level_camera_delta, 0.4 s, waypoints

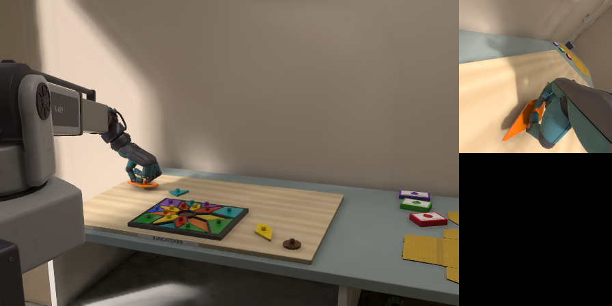R -258 462 1460, 0 100 0, 100 0 -9, 0, tips 17 36 104, 19 58 104, 7 33 76, -8 29 69, -17 31 61. Base. Camera 489, 0 24 97, 100 0 0

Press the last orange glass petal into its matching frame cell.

R509481485500486500500t500501499i500496499m500500500r500500498l501500501 B500500500
